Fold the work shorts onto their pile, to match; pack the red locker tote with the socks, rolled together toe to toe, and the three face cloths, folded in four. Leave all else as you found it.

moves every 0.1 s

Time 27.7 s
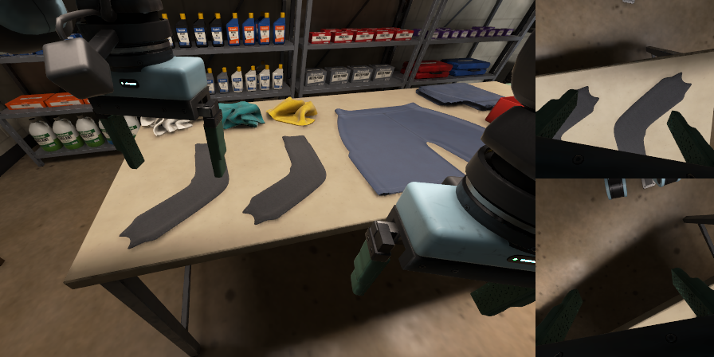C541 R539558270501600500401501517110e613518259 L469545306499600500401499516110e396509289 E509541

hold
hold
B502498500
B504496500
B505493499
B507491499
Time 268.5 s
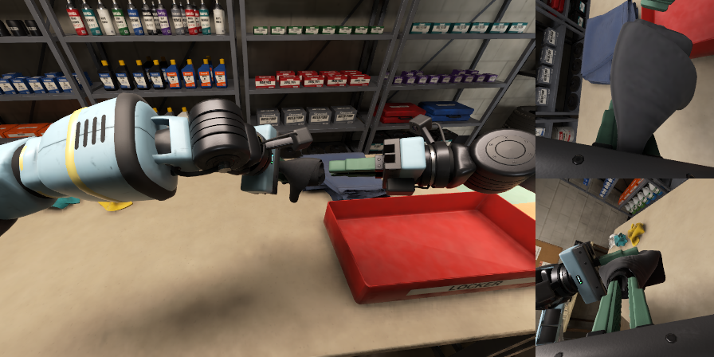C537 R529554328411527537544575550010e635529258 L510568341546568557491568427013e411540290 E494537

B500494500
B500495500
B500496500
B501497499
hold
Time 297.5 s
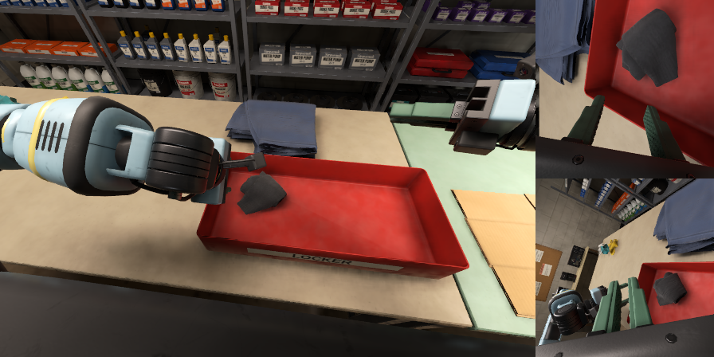C552 R550549322422527556554575539010e639524231 L477593325508582556489557419049e395543301 E507552

L487484502493500501500
L486485503492500501500
L487486504493500501500
L489489504495500501500
L491491503496500500500
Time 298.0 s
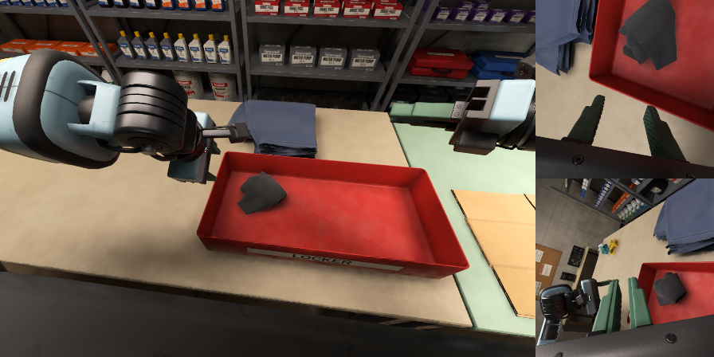C552 R550549322422528556554575539010e639524231 L470585326506589544488545411049e389539297 E507552

L494494503497500500500e495493496
L497497502
hold
hold
L500500500
L500500500500500500504
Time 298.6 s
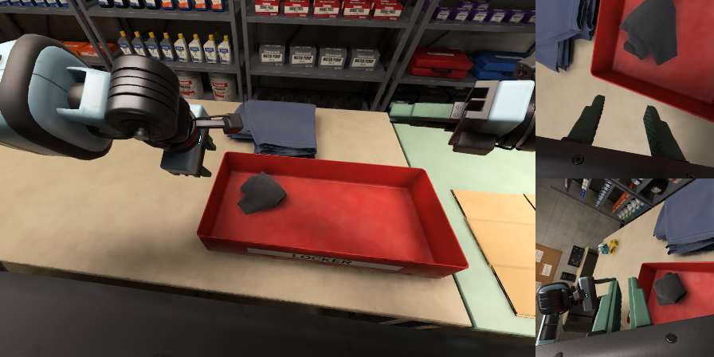C552 R550549322422528556554575539010e639524231 L468583327506591542488542410049e388537296 E507552

L503500501499502501500
L506500502498504502508
L510501503497506502500
L513501504496508503507
L516502505495510503500
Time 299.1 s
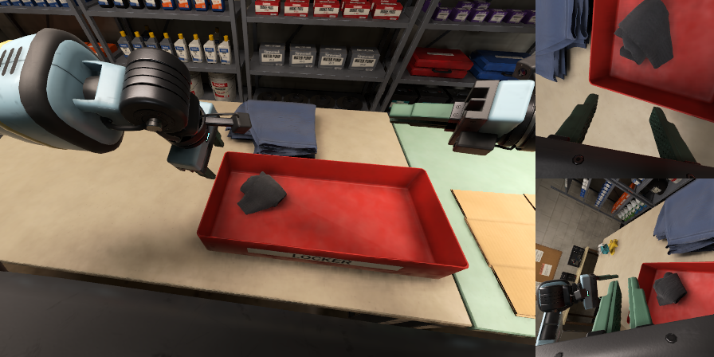C552 R550549322422528556554575539010e639524231 L472583329506593537479538410065e392537299 E507552

L517502505494512504507
L517503505494512504500
L516503505494512504506
L516504504494512504500
L516505504494512504507
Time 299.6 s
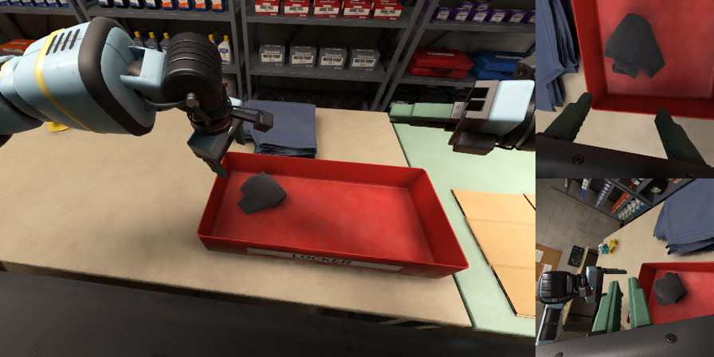C552 R550549322422528556554575539010e639524231 L481585331506597525457525414078e402537304 E507552

L516505505494511504500
L516505505494511504507
L516506505494512503500
L515507505495512503505
L515509504495511503500
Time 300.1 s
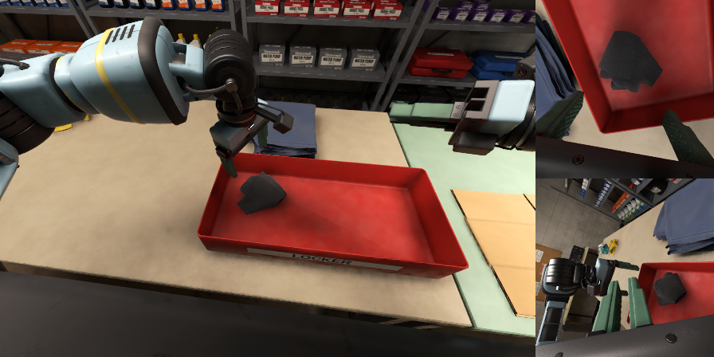C552 R550549322422528556554575539010e639524231 L489588334503599514437512423097e413538308 E507552

L516511504495511503504
L517517505494510502500
L517524506494510502503
L514530504495510501500
L510531502496508501500
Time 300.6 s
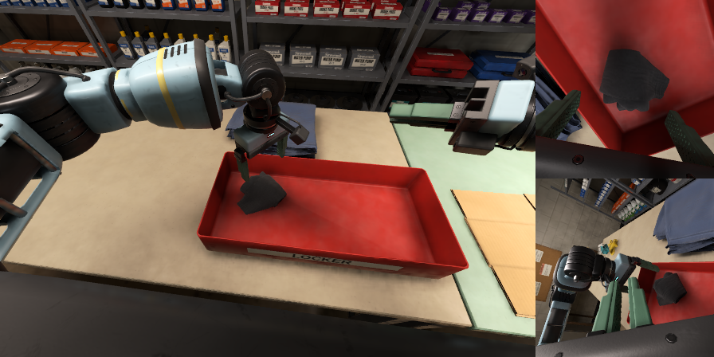C552 R550549322422528556554575539010e639524231 L498599336500600503423502436104e424543310 E507552

L505531501497505500500
L502529501499502500500
L500526501
L501522500
L500517500
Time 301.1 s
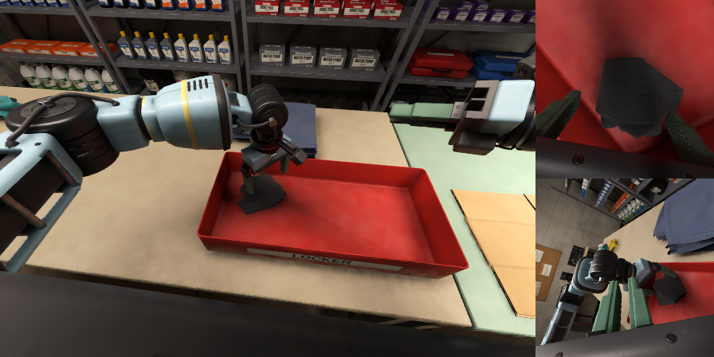C552 R550549322422528556554575539010e639524231 L499614336500600500420500439104e427551310 E507552

L500512500
L500506500
hold
hold
L500500500
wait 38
L500503500
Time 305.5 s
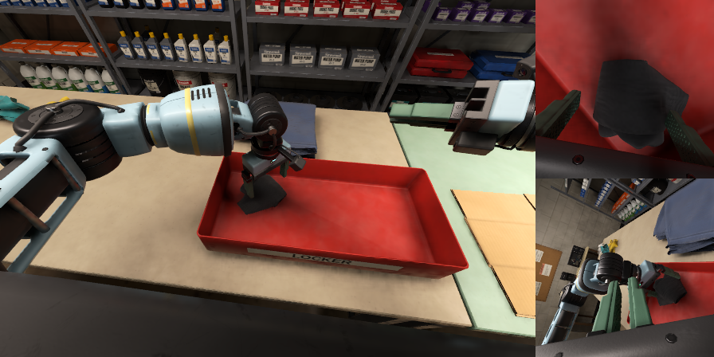C552 R550549322422528556554575539010e639524231 L499617336500600500420500439104e427553310 E507552

L500507500500500500497
L500511500500500500497
L500513500
L500513500e501503500
L500512500
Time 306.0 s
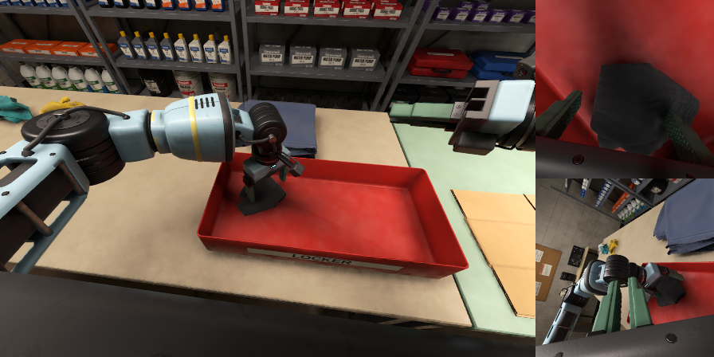C552 R550549322422528556554575539010e639524231 L499622336500600500420500439101e428555310 E507552

L500510500
L500507500
hold
L500502500
hold
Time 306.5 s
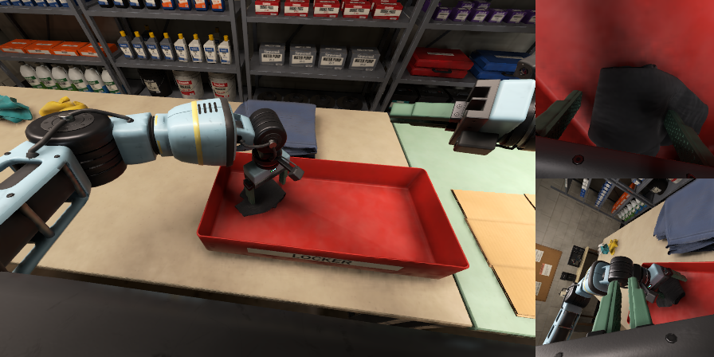C552 R550549322422528556554575539010e639524231 L499625336500600500421500439101e428556310 E507552

hold
hold
L500501501500500500491
hold
hold
hold
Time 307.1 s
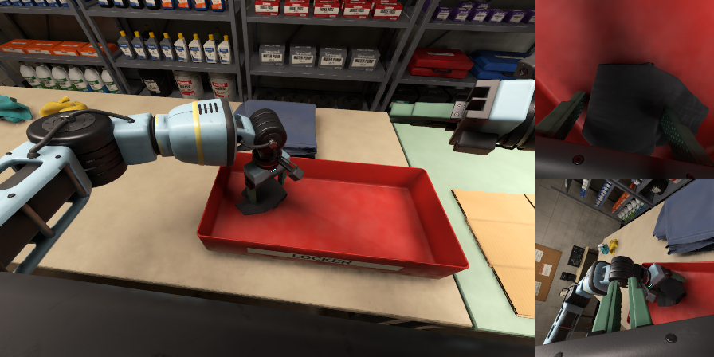C552 R550549322422528556554575539010e639524231 L499625336499600500421499439092e428556310 E507552

L500500500500500499491
hold
hold
L500500500500500500490
hold
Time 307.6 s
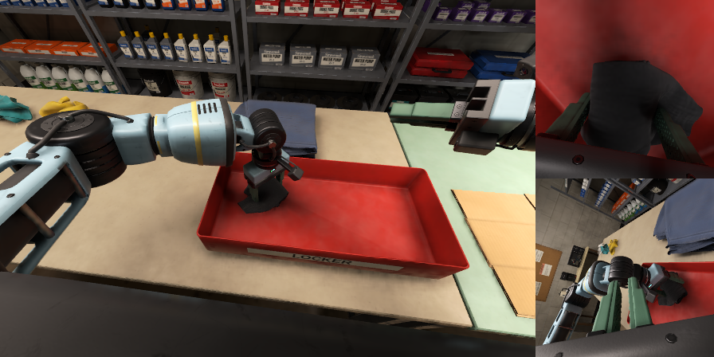C552 R550549322422528556554575539010e639524231 L499625336500600500421500439073e428556310 E507552

hold
hold
L500501500500500500490
L500501500500500500490
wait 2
L500500500500500500490
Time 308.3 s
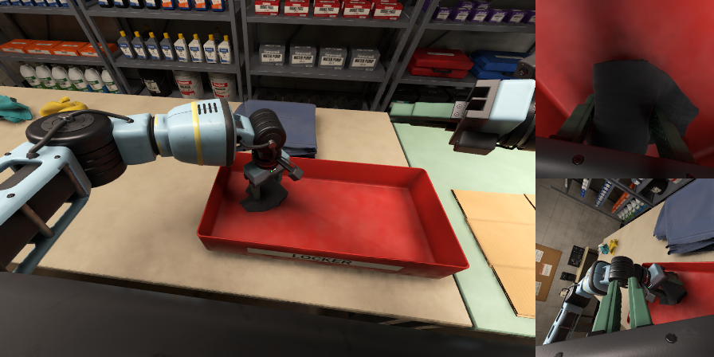C552 R550549322422528556554575539010e639524231 L499625336500600500421500439063e428556310 E507552

L500500500500500500490
hold
L500500500500500500503
L500500500500500500492
L500500500500500500490
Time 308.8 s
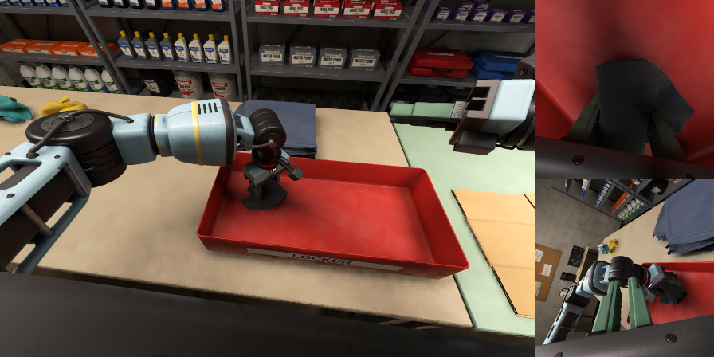C552 R550549322422528556554575539010e639524231 L499625336500600500421500439046e428556310 E507552

hold
hold
L500501500500500500490
L500501500500500500490
hold
L500500500
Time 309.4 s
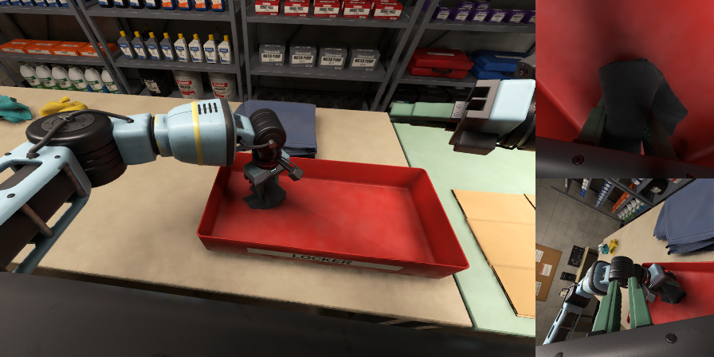C552 R550549322422528556554575539010e639524231 L499625336500600500421500439037e428556310 E507552

L500500500500500500490
L500500500500500500490
hold
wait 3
L500501500500500500503
hold
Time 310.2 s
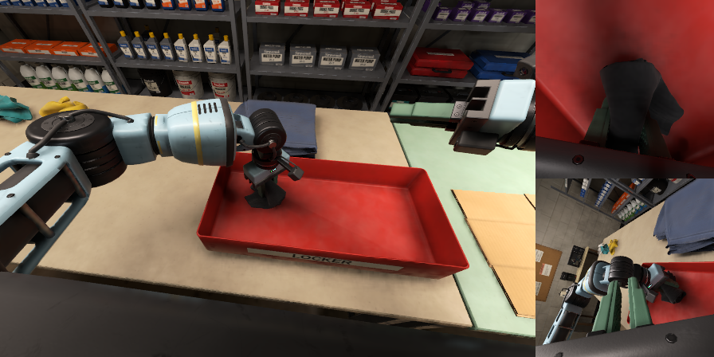C552 R550549322422528556554575539010e639524231 L499625336500600500421500439028e428556310 E507552

L500500500500500500497
hold
hold
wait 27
L501497500500502500500
L501493499500505500500
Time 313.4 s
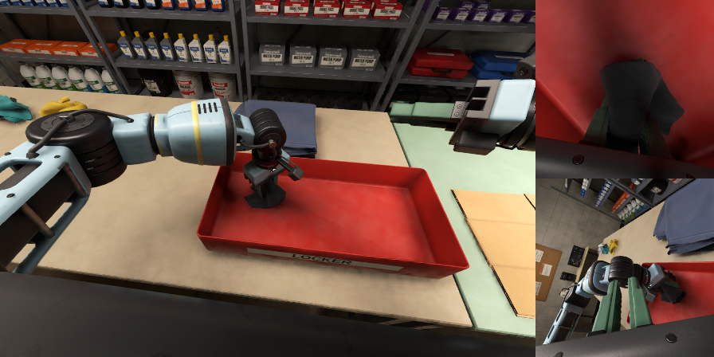C552 R550549322422528556554575539010e639524231 L499625336500600500420500439029e428556310 E507552

L501489498501507500500
L501486498500509500500
L502483498500511500500
L503483498500513499500
L503486498500513500500
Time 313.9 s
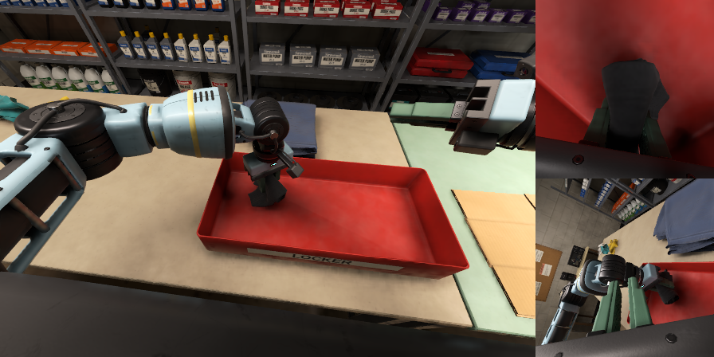C552 R550549322422527556554575539010e639524231 L500617335500600500410500456029e428552310 E507552

L502489498500513500500
L503491498500513500500
L503491498500512500500
L503492498500513500500
L503492498500513500500
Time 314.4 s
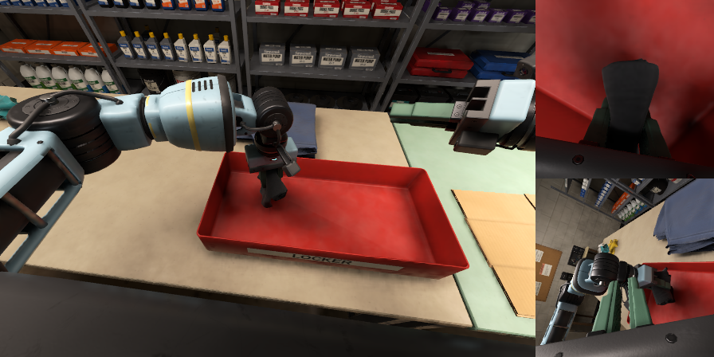C552 R550549322422528556554575539010e639524231 L502612334500600500402500478029e428549310 E507552

L503493498500513500500
L503494498500513500500
L503495498500513500500
L503496498500512500500
L503497498500511500500
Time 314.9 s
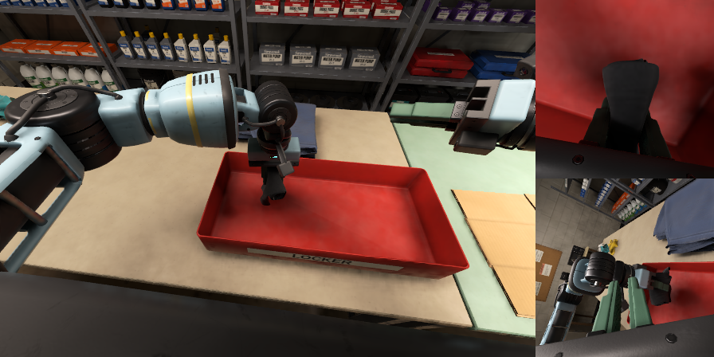C552 R550549322422528556554575539010e639524231 L503609333500600500400500502029e429548311 E507552

L503498499500509500500
L502499499500507500500
L501500500500505500500
hold
L500500500
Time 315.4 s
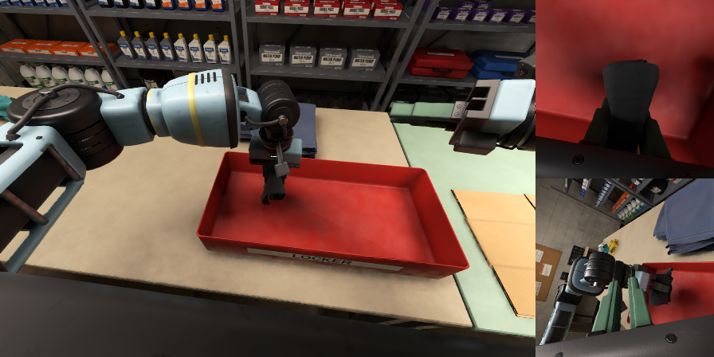C552 R550549322422528556554575539010e639524231 L504609333500600500401500513029e430547311 E507552

hold
hold
hold
hold
hold
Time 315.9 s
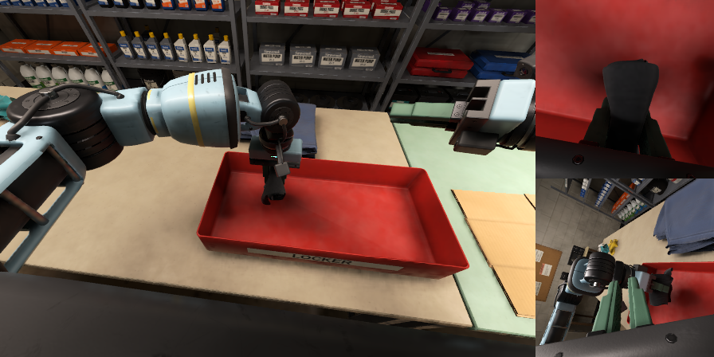C552 R550549322422528556554575539010e639524231 L504609332500600500401500513029e430547311 E507552

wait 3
L499503500500500501500
L498506500500500502500
L496509499501500503500
L493511499501500504500
L490512499501500506500
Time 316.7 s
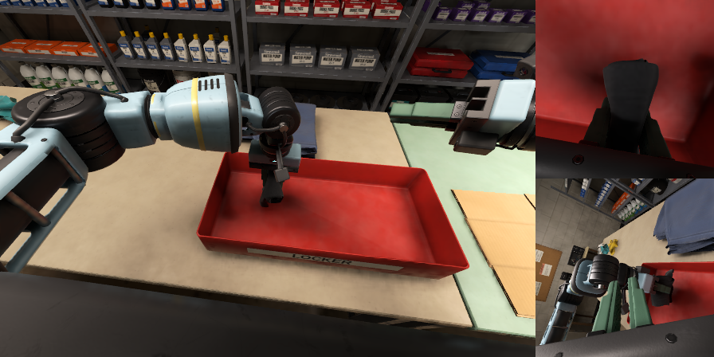C552 R550549322422528556554575539010e639524231 L502612332496600501401496513029e431548311 E507552

L487511500501500508500
L485510500501500509500
L484509501501500509500
L483508501501500509500
L483508501501500509500
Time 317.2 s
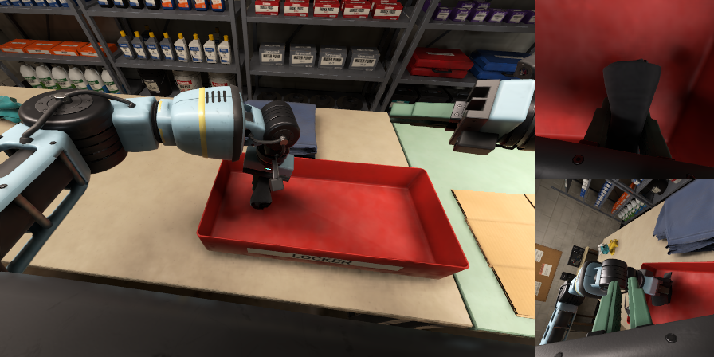C552 R550549322422528556554575539010e639524231 L494617333480598503403480513029e432549311 E507552

L483508501501500508500
L483507502501500508500
L483506502501500509500
L484506502501500509500
L485505502501500507500
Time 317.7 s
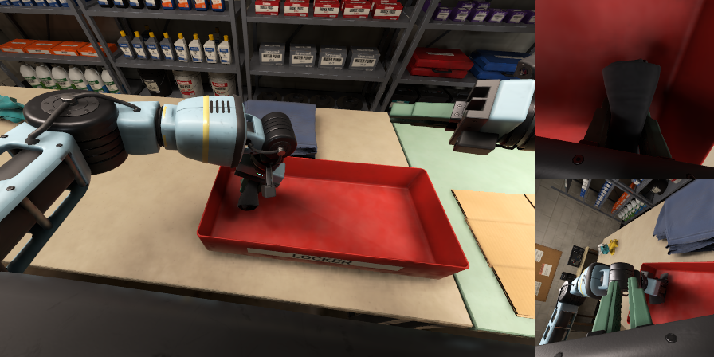C552 R550549322422528556554575539010e639524231 L485621334465594505407465512029e433549311 E507552

L487504502500500506500
L490502502500500505500
L493502501
L496501500500501502500
L499500500500500501500
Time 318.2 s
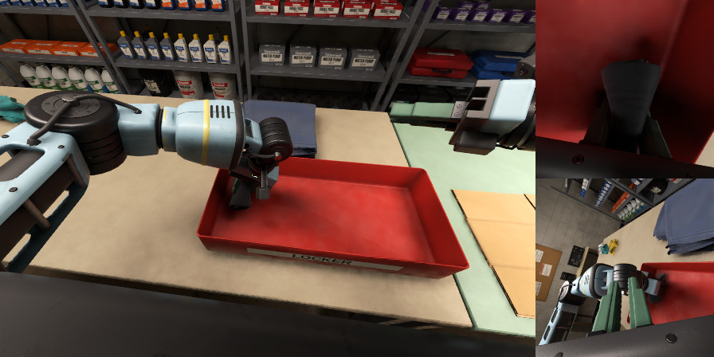C552 R550549322422528556554575539010e639524231 L480622334458591505410458512029e432550311 E507552

hold
hold
hold
L500500500500501500508
L501499500
L502499500500500500512
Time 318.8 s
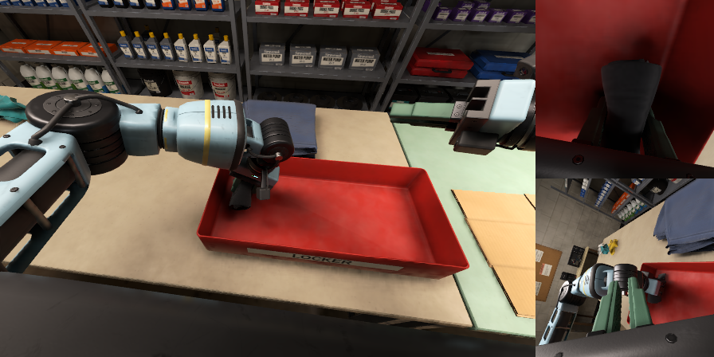C552 R550549322422528556554575539010e639524231 L481622334458591506410458512037e433549311 E507552

L503498500
L502498499500500500508
L502498499
L503498500500500500508
L503498500
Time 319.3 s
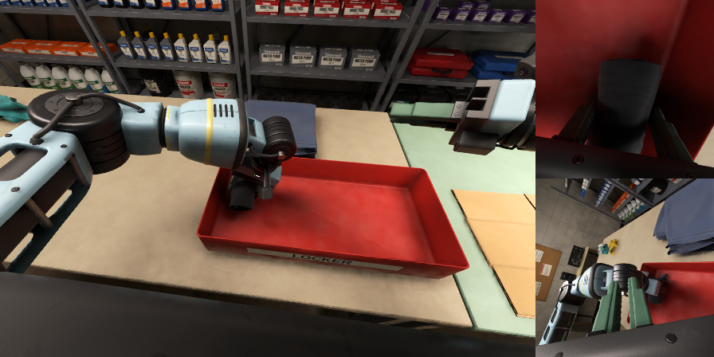C552 R550549322422528556554575539010e639524231 L482621334458591506410458512061e434549311 E507552

L503498500500500500508
L502498499
L502498499500500500508
L503498500
L503498500500500500508
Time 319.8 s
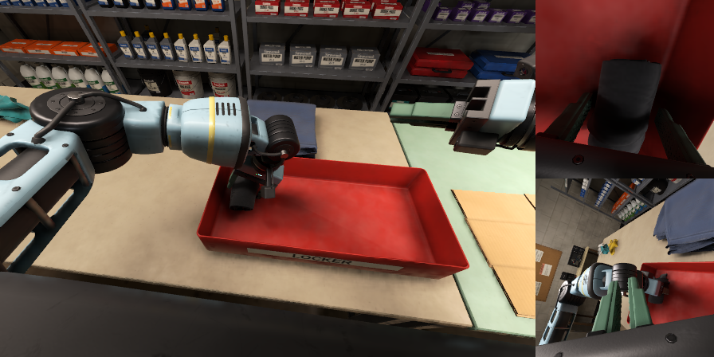C552 R550549322422528556554575539010e639524231 L483620334458591506410458512077e435549311 E507552

L503498500
L502498500
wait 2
L500500500
hold
L501499500
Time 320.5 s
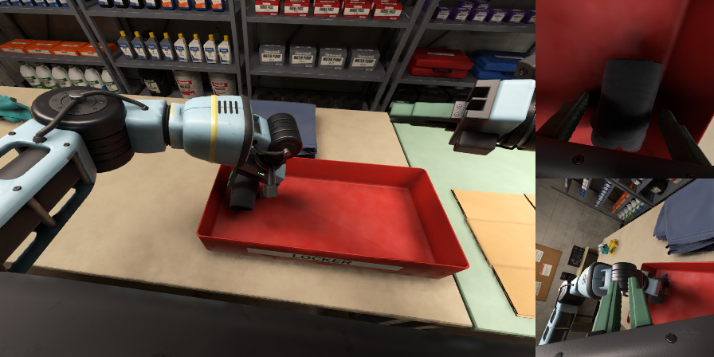C552 R550549322422528556554575539010e639524231 L484619334458591506410458512085e436548311 E507552

L502495499500500499500
L504491499500500498504
L505485499500500497500
L507480499499500495503
L506476499499500494500
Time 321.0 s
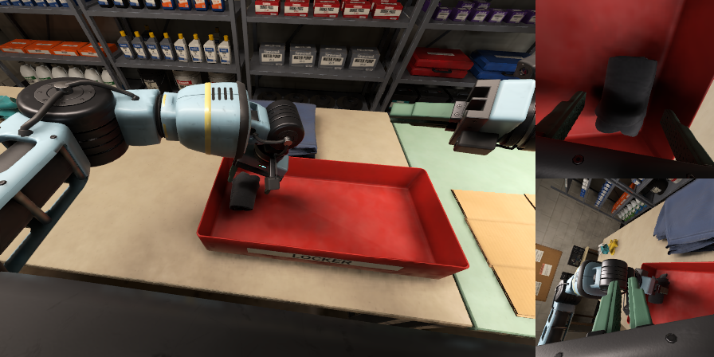C552 R550549322422528556554575539010e639524231 L487613333462593505408462512092e434545311 E507552

L505474500499500493500
L503473502499500492500
L501473503499500490500e483485499
L499473503499500489500
L497473504499500490500
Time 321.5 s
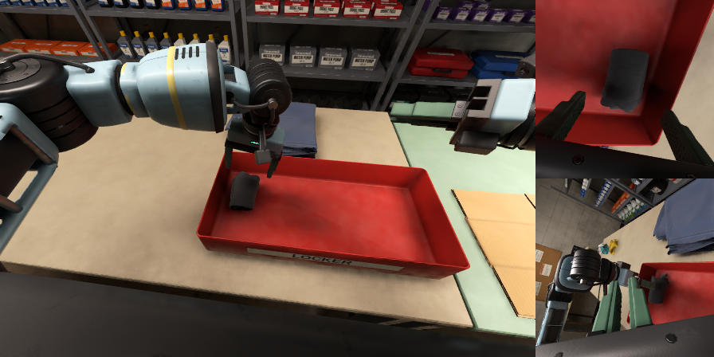C552 R550548322422527556554575539010e639524231 L488597334480598503403480513092e426538310 E507552

L496477505499500491500
L496481505499500492500
L496486504499500494500
L496490503499500496500
L498495501
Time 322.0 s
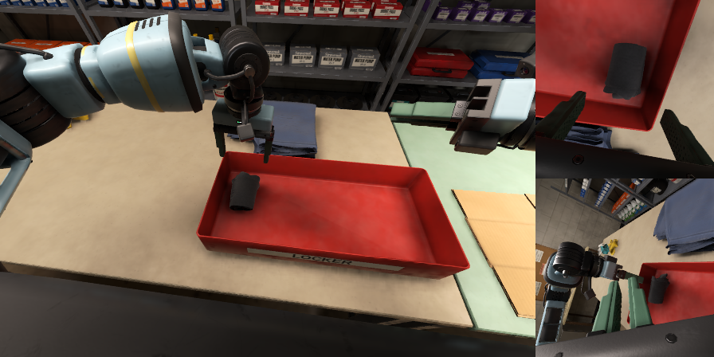C552 R550548322422528556554575539010e639524231 L486589337491600501401491513092e418535309 E507552

hold
L500500500
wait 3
R500500501502500499500
R501499503505500497500
R502499505507500495500
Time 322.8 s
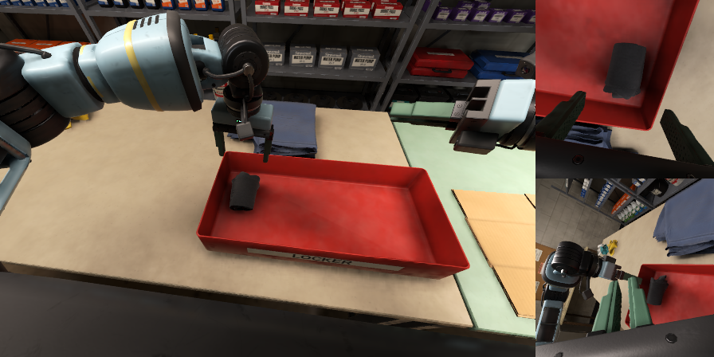C552 R551548323422527556555572542010e639524231 L486589337491600501401491513092e418535309 E507552

R502498506509499494500
R502498507511499493500
R503497509513499491500
R503496510516499489500
R503494511519499488500
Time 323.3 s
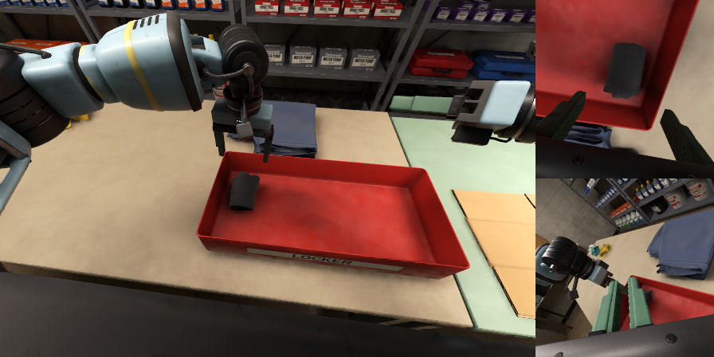C552 R552547326425527560563555554010e638524232 L486589337491600501401491513092e418535309 E507552

R503493512520499487500
R503492513522499485500
R502490513525498483500
R501488513527498482500
R501486514528498481500
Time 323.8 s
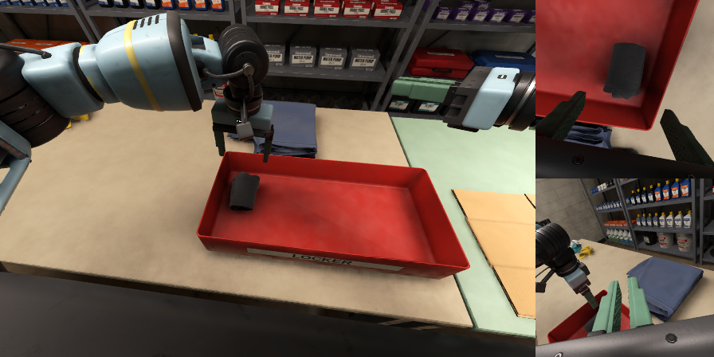C552 R553543333430520569571509570010e638522235 L486589337491600501401491513092e418535309 E507552

R500484513530497480500
R499482512532497479500
R497480510534497478500
R495477508536497477500
R493477506538497476500
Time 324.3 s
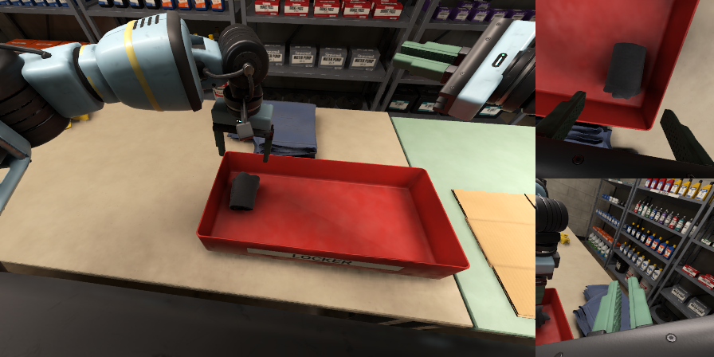C552 R552532339432504573555436554010e636523239 L486589337491600501401491513092e418535309 E507552

R491475504539497475500e495493508
R488475500540497475500e495493508
R485475497542497475500
R484477494544497475500
R482478490545497475500
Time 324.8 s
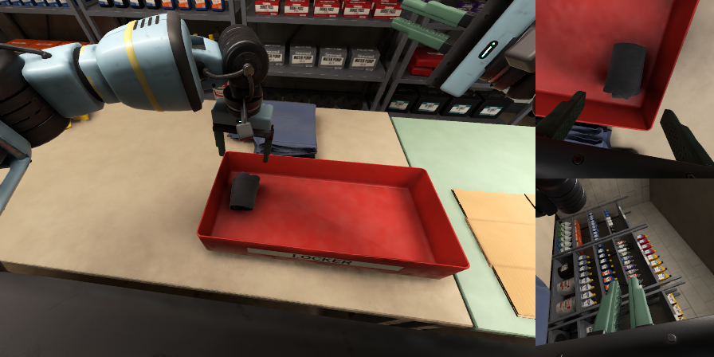C552 R545518339426484565512401489010e634521243 L486589337491600501401491513092e418535309 E507552

R480481486546497476500
R479484482548496476500
R478487479549495476500
R477492476550495478500
R477497474550495479500
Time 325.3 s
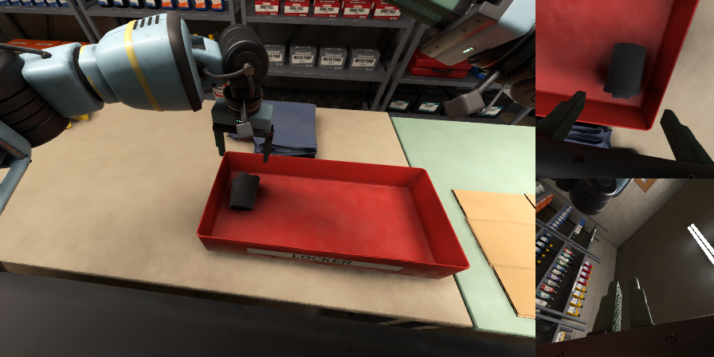C552 R535511330413473542479442421010e631521249 L486589337491600501401491513092e418535309 E507552

R478502472551494480500
R480507472551493481500
R482513472551491483500
R484518472551490484500
R486523474550488485500
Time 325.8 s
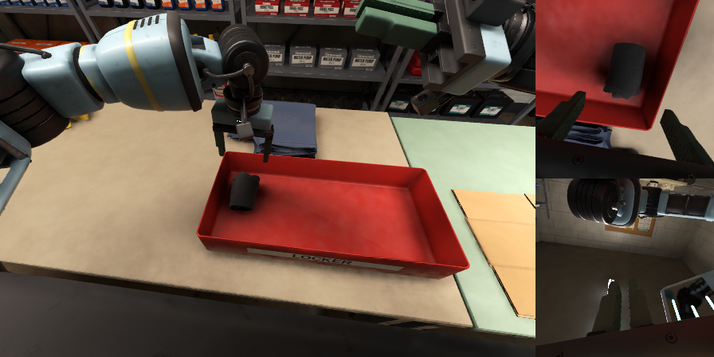C552 R523516314401485504489546412010e629522254 L486589337491600501401491513092e418535309 E507552

R490527476550487486500
R493531479549486487500
R497534482547484487500
R501536486546482488500
R504538490544481489500
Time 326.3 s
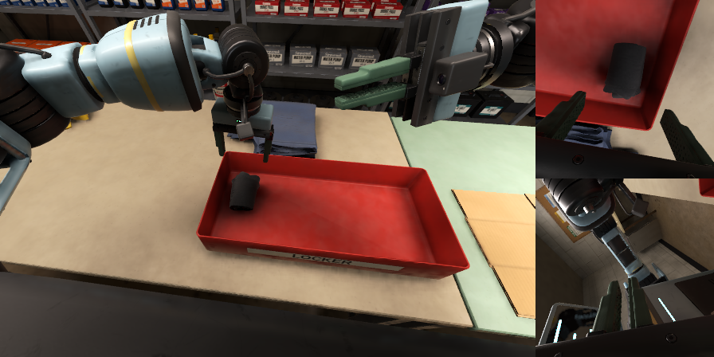C552 R520533303405520478523596483010e625523260 L486589337491600501401491513092e418535309 E507552

R507538494542480489500
R510537498540479489500
R513537502537478488500
R516535506534478488500e494505510
R517532509532477488500
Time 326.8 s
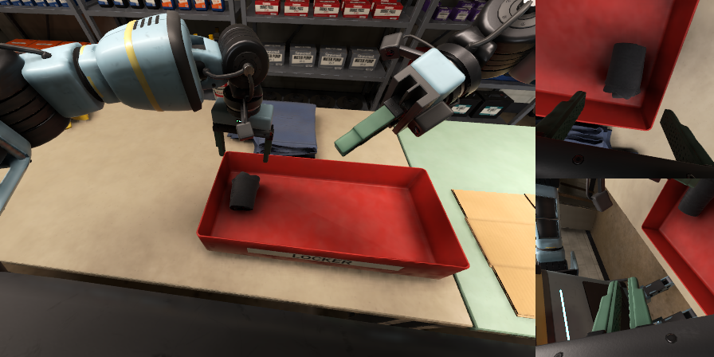C552 R525551302421554471534577554010e622524264 L486589337491600501401491513092e418535309 E507552

R519530512530477488500
R520527515528477488500e495502507
R521524516525478488500e495505507 Le500502500
R521521517522479488500e494504507
R521517518520480488500e494501506
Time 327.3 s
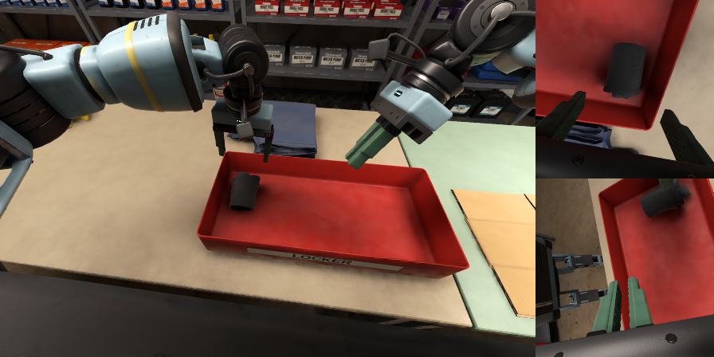C552 R537567311451585480510528595010e619526268 L486589337491600502401491513092e418536309 E507552

R521516518518481487500e495504506
R520512519516482487500e495504506
R519510518514483488500e495503505 Le500498500
R518506517513485488500e496502504
R518505516511486489500e496502504
